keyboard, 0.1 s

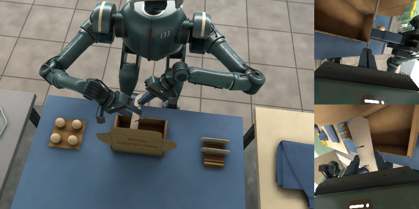R -53 1047 513, 70 71 -9, -70 70 8, 44. L -25 1041 564, -70 66 -26, -70 -71 9, 2. Base. Camera 1189, 3 88 47, 100 -4 0

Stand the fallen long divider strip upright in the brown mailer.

R> z26 L> x1
